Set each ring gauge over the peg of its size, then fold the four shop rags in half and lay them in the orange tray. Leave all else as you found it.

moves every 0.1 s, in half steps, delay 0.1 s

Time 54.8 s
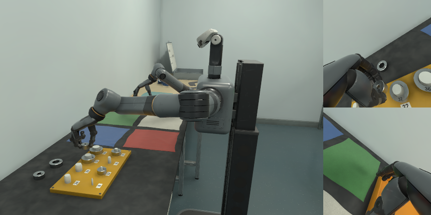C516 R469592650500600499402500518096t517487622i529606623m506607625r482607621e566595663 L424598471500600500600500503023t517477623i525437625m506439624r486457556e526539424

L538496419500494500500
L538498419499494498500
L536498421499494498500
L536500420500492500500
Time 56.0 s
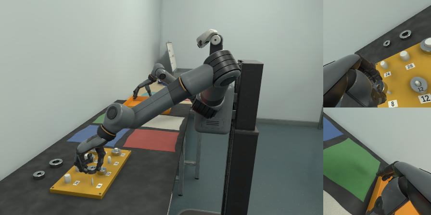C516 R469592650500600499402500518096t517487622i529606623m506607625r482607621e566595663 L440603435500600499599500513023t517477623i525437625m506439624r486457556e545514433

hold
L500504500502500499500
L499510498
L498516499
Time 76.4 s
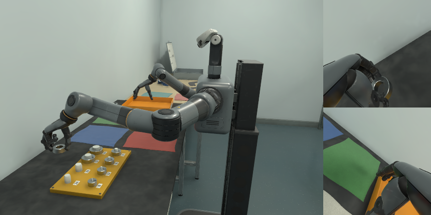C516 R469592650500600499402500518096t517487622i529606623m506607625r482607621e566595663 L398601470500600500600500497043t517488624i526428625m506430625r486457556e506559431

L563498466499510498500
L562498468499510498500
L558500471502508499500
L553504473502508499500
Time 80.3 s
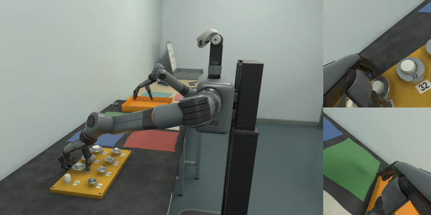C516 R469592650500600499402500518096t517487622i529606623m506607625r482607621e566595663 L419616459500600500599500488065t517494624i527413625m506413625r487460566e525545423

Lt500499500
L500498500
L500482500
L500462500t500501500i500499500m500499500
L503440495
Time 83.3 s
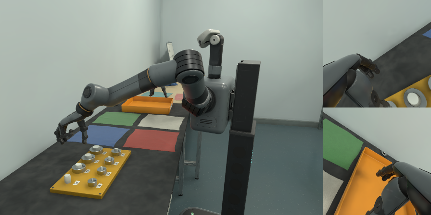C516 R498592673500600500409500540096t517487622i529606623m506607625r482607621e595595663 L413592472500600501599500490067t517495624i527412625m506411625r487460567e519515444

R502500501 B500500425
B500500422
L501498502 B500500420
B500500418
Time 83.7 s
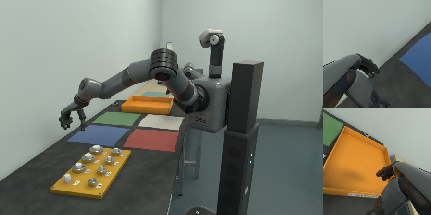C516 R533592688500600500421500562096t517487622i529606623m506607625r482607621e628595653 L400592515500600501594500466067t517495624i527412625m506411625r487460567e494515464

B500500416
B500500414
B500500415
B500500416
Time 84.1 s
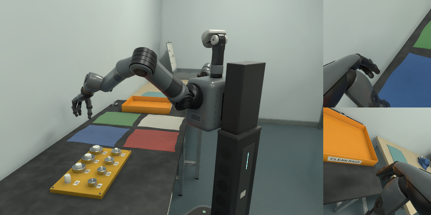C516 R566592694500600500437500577096t517487622i529606623m506607625r482607621e648595641 L399592555501600500584500446067t517495624i527412625m506411625r487460567e481515481

B500500417
B500500420
B500500424
B500500428
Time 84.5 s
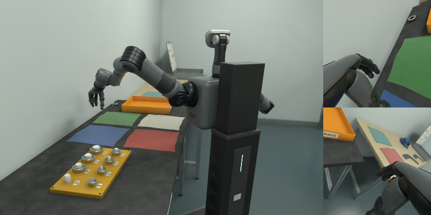C516 R604592693499600500458500591096t517487622i529606623m506607625r482607621e670595621 L407592598501600500568500427067t517495624i527412625m506411625r487460567e468515507

B500500432
L499500498 B500500436
B500500442
R498500501 B500500448
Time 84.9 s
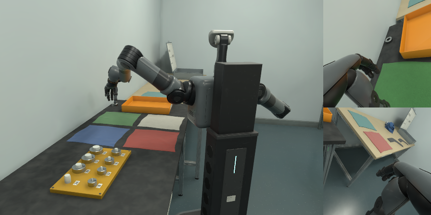C516 R634592684499600500477500597096t517487622i529606623m506607625r482607621e684595600 L423592632501600500552500414067t517495624i527412625m506411625r487460567e464515530

L499500498 B500500455
B500500462
B500500469
L498500499 B500500476
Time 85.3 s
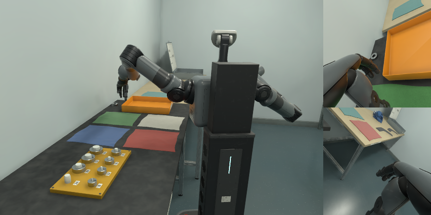C516 R653592674499600500491500600096t517487622i529606623m506607625r482607621e691595584 L437592653501600500539500408067t517495624i527412625m506411625r487460567e463515546

R498498501 B500500483
R496500501 L498500499 B500500492
B504500498
B515500501
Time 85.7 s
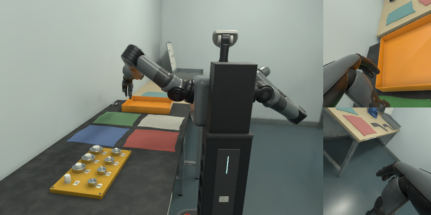C516 R660592670499600500497500600096t517487622i529606623m506607625r482607621e693595578 L443592660501600500534500406067t517495624i527412625m506411625r487460567e463515552

B529500500
L500504508 B543500500
B552500499
B557500499
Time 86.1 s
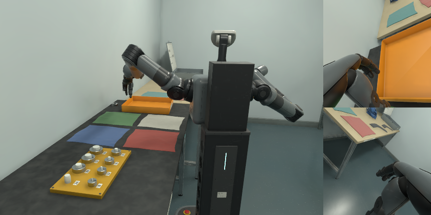C516 R660592681499600501497499600096t517487622i529606623m506607625r482607621e693595590 L442591670501600501534500406067t517495624i527412625m506411625r487460567e463515563

B558500499
B553500499
B544500499
B530500499
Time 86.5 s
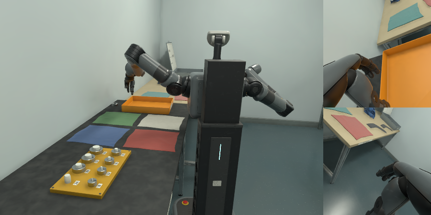C516 R659593706499600500497500600096t517487622i529606623m506607625r482607621e692595614 L442592696501600500534500406067t517495624i527412625m506411625r487460567e463515588

B515500500
hold
hold
hold
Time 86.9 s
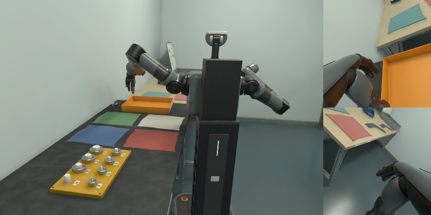C516 R659593714499600500497500600096t517487622i529606623m506607625r482607621e692595622 L442592705501600500534500406067t517495624i527412625m506411625r487460567e462515597

hold
L483504507499500502500
L463502508498502507500
L443504510497502511500
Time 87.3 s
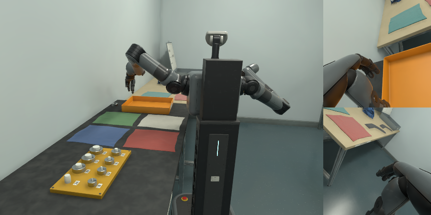C516 R659593714499600500497500600096t517487622i529606623m506607625r482607621e692595622 L441592705500600500534500406067t517495624i527412625m506411625r487460567e462515597

L429506513495502514500
L426508516494504516500
L426508516494504516500
L427512514496502516500
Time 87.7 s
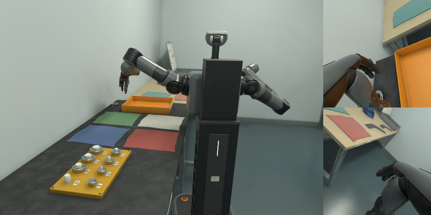C516 R659592714499600500497500600096t517487622i529606623m506607625r482607621e692595622 L426593707490599496531499405067t517495624i527412625m506411625r487460567e458521601

L431520513496502516500
L449538510499502511500
L469552507
L482548503
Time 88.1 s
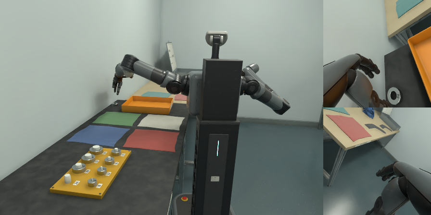C516 R659592714499600500497500600096t517487622i529606623m506607625r482607621e692595622 L412598710481598494530499404067t517495624i527412625m506411625r487460567e453531605

L490534503
L496518501
hold
hold
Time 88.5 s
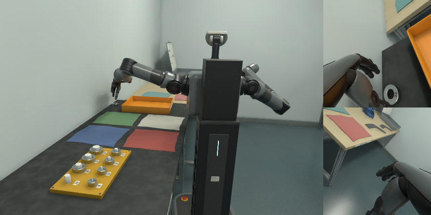C516 R659592714499600500497500600096t517487622i529606623m506607625r482607621e692595622 L409606711480598494530500404067t517495624i527412625m506411625r487460567e451535607

hold
hold
L495516495499506498500
L489532491501510496500t500499500m500501500
L489540491501508496500t500496500m500502500
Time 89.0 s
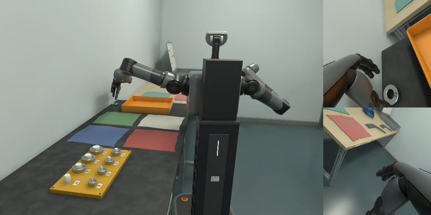C516 R659593714499600500497500600096t517487622i529606623m506607625r482607621e692595622 L409607710480598494528500404067t517495624i527412625m506411625r487460567e451535607

L492540494501506496500t500498500
L497540497t500497500
L499538498t500501500i500501500
L500522500
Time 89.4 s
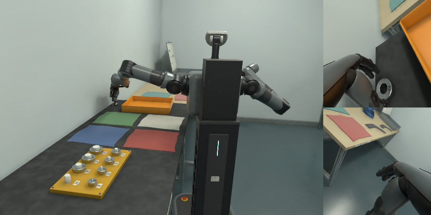C516 R659592714499600500497500600096t517487622i529606623m506607625r482607621e692595622 L407617709483599495523499403064t517493624i527412625m506413625r487460567e450539608

Lt500501500
hold
hold
L500500500
Lt500498500i500501500m500503500
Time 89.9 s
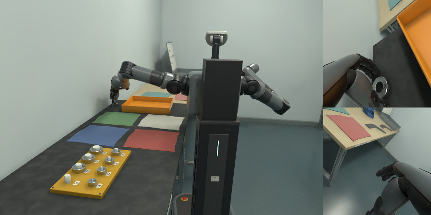C516 R659593714499600500497500600096t517487622i529606623m506607625r482607621e692595622 L407619709483598496523500403064t517493624i527413625m506413625r487460567e450540609

Lt500495500i500503500m500505500
Lm500505500
Lt500495500i500503500m500505500
Lt500496500i500504500m500505500
Lt500496500m500505500
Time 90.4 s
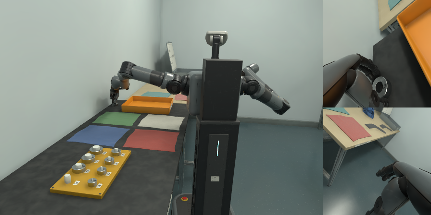C516 R659592714499600500497500600096t517487622i529606623m506607625r482607621e692595622 L407619709483598496523500403055t517489624i527415625m506418625r487460567e450540609

Lt500501500i500504500m500505500
Li500505500m500506500
Lm500506500
Li500505500m500506500
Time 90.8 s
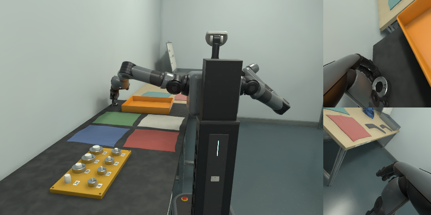C516 R659592714499600500497500600096t517487622i529606623m506607625r482607621e692595622 L407619709483598496523500403049t517488624i526421625m506426625r487460567e450540608

Li499506500m500506500
Li499506500m500501500
Li499506499
Li499507499
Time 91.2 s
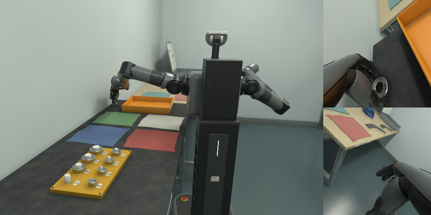C516 R659593714499600500497500600096t517487622i529606623m506607625r482607621e692595622 L407619709483598496523500403045t517489624i526427625m506429625r487460567e450540609

Lt500493500i500504499m500505499
Lt501484498i499507498m500509497r500500498
Lt502475496i499510498m500512496r500500497
Lt502477497m500510497
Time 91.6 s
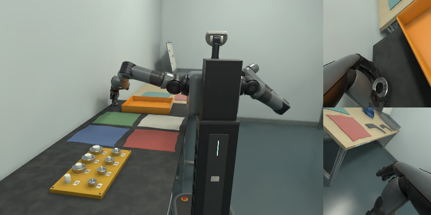C516 R659592714499600500497500600096t517487622i529606623m506607625r482607621e692595622 L407619709483598495523500403041t516488624i526429624m506431625r487460566e450540609

Lt501483498i499508499m500508498r500500497
Li499509498m500508497r500500497
hold
Lr500500497
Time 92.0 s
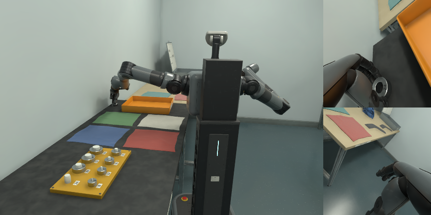C516 R659592714499600500497500600096t517487622i529606623m506607625r482607621e692595622 L407619709483598496523500403040t516487624i526429625m506431625r487460561e450540608

hold
L500496500
L502478499t502483498r500499498
L506456498
L511432495t502481497r500499498
L513418488t501479497i499510498m500509497r500499498
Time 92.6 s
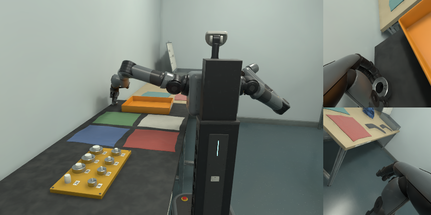C516 R659592714500600500497500600096t517487622i529606623m506607625r482607621e692595622 L408615709483599496523500403040t517487624i526429625m506431624r487459558e450537608

L522424469500496500500t501476496i499511497m500510496
L531442448500492500500t502475496i499512497m500511496r500499499
L535466430500490500500
L537480423500488500500r500499500
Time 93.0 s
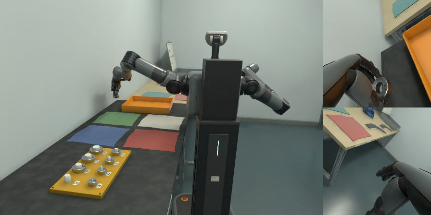C516 R659593714500600500497500600096t517487622i529606623m506607625r482607621e692595622 L412600702483598496526500403040t516487624i526430625m506431624r487458556e457522602

L538486419498488499500
L536486421498488499500e553452452
L535486426499488498500e542472441
L533488431499490498500e525498427
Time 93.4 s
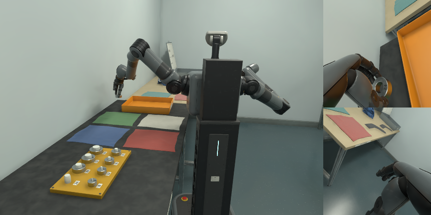C516 R659593714499600500497500600096t517487622i529606623m506607625r482607621e692595622 L421596684483598494536500407040t516487624i526430625m506431624r486457556e472506590

L522490446500492500500e502530418
L517494464500494500500e485556423
L510498483e485544452
Le492520486
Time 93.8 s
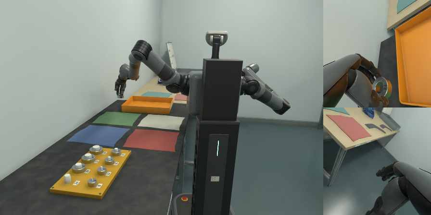C516 R659592714499600500497500600096t517487622i529606623m506607625r482607621e692595622 L426594673484598494541501409040t516487624i526430625m506431624r486457556e472513575

hold
hold
hold
hold
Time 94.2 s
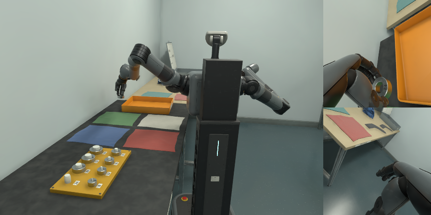C516 R659593714499600500497500600096t517487622i529606623m506607625r482607621e692595622 L426594673484598493541500409040t516487624i526430625m506431624r486457556e471514574

B500500502
B500500508
B500500517
B500500527
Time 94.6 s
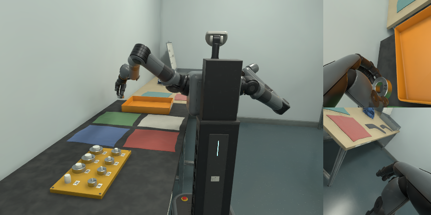C516 R658593714499600500497500600096t517487622i529606623m506607625r482607621e692595622 L425594672484598493541500409040t516487624i526430625m506431624r486457556e471514574

B500500536
R498498501 L499500496 B500500543
R498500501 Le498506494 B500500550
R498500501 L499498498 B500500557
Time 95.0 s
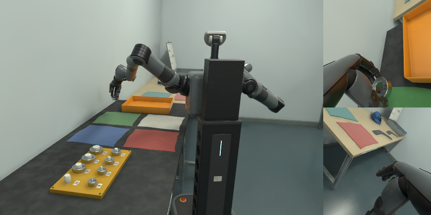C516 R645592722499600500487500599096t517487622i529606623m506607625r482607621e688595634 L417594656485598491550500414040t516487624i526430625m506431624r486457556e473514563

B500500563
B500500568
B500500572
L501498498 B500500578
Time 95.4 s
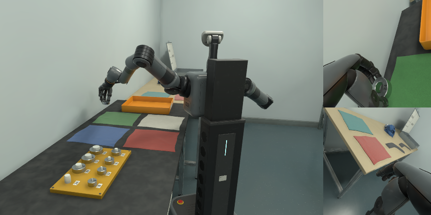C516 R619592733499600500469500595096t517487622i529606623m506607625r482607621e677595654 L407594626487598489565500424040t516487624i526430625m506431624r486457556e479515544

B500500581
B500500583
B500500584
B500500583
